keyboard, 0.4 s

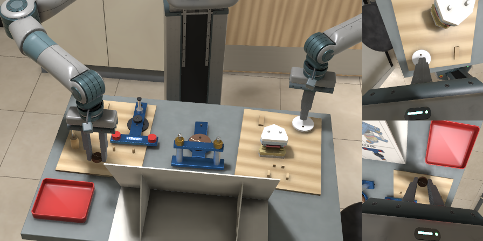R -221 1259 1163, 1 100 1, -99 1 12, 31. L 399 1282 1364, -2 100 0, -99 -2 17, 0. Base. Camera 1342, 1 69 72, 100 -1 0

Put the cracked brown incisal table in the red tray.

R> a73 f16 s46 e1 x10 L> f2 w1
